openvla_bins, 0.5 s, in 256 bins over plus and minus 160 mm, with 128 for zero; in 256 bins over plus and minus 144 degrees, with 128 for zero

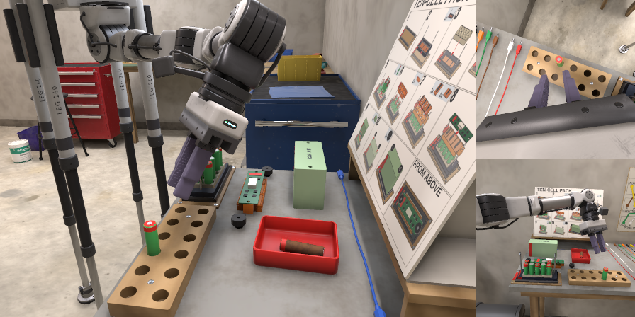R -79 35 459, -45 88 13, -39 -33 86, 26. Camera 327, -3 -93 -37

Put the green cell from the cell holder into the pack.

97 145 128 123 116 133 60
